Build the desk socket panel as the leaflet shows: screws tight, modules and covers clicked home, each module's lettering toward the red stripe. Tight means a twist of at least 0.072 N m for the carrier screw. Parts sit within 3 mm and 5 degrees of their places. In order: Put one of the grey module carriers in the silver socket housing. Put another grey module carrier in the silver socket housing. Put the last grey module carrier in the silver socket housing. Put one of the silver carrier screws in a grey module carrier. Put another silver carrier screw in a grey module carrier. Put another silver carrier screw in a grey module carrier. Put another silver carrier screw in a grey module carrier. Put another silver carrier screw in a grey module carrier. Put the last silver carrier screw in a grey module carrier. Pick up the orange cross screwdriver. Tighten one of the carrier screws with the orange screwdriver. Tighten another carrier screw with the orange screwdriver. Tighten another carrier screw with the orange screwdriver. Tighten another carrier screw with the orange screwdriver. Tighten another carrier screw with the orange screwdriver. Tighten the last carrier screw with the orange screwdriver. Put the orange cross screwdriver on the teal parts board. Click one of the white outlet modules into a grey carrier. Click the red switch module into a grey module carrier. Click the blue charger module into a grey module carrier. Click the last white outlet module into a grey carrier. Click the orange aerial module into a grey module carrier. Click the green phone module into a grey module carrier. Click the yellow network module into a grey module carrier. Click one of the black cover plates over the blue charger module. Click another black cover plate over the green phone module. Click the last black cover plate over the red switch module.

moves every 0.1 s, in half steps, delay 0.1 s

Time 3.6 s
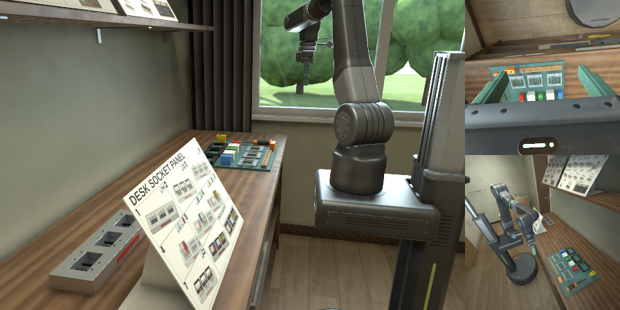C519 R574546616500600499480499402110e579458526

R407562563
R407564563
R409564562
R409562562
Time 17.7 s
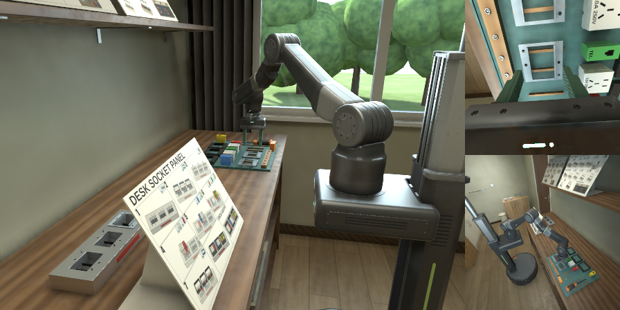C519 R524620641500600500402500520062e544509567

hold
R500498497
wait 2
R499498498
hold
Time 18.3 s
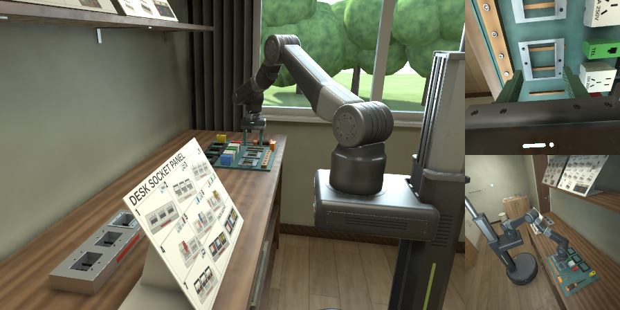C519 R524620641500600500402500520062e544509567

hold
hold
R501520494
R501542494
R499546496
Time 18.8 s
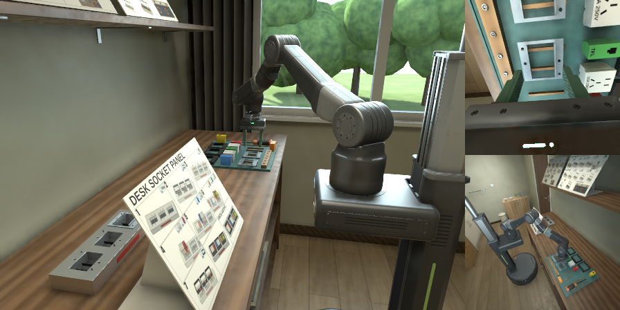C519 R524622641500600500402500520062e544510567

R500534497
R502518496500500500500
hold
hold
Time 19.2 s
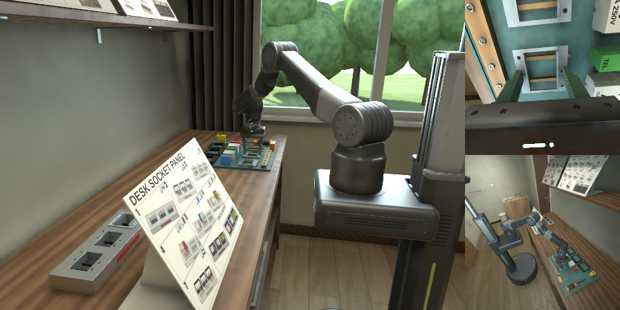C519 R524630641500600500402500520062e543515569

hold
R502498499500500500460
R502498499500500500460
R500498497500500500460
hold
R502498499500500500490
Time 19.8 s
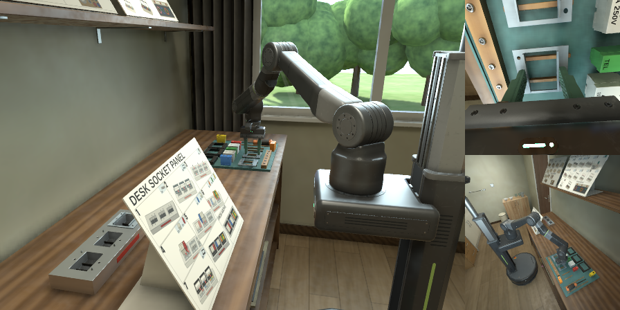C519 R524630640500600500402500520050e543515569

R502498499500500500490
R500472497501500502490
R500428497
R485412474500500500500
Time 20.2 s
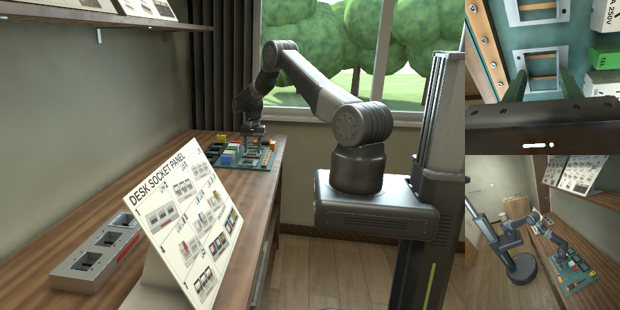C519 R524623641500600501402499520050e544510567

R457434430
R434464397
R426484386
R424494384
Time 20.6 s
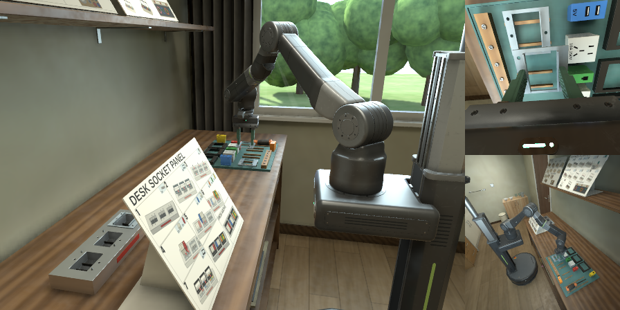C519 R513614624500600501402500520050e540499558

R426496383
R426496383
R426496383
R426496383
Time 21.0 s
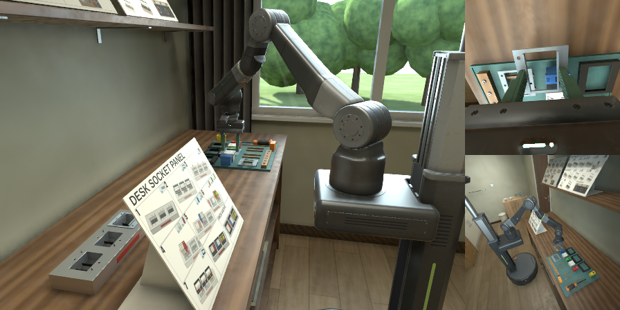C519 R496614599500600500402500520050e530490543

R426496383
R428498382
R427496382
R429496383
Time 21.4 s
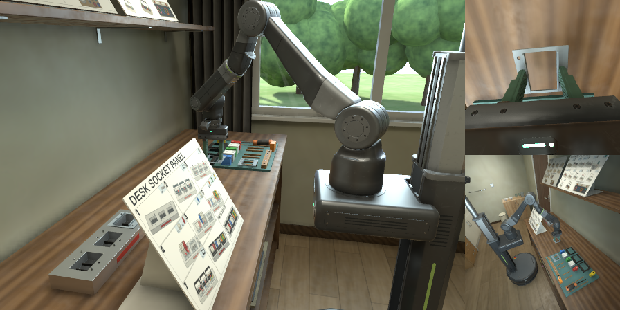C519 R479613573500600501402500520050e521486528

R430498382
R429498381
R431496379
R433496380
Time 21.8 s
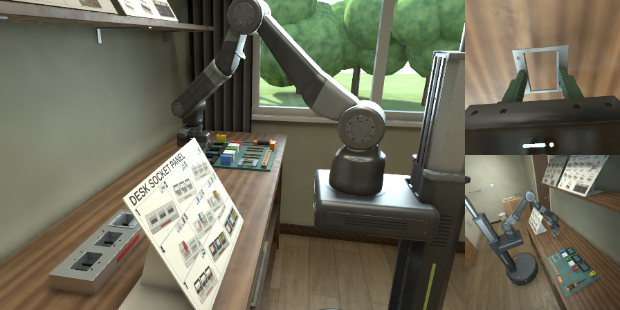C519 R463613547500600501402500520050e513485512

R433498380
R435500378
R437500377
R439498378
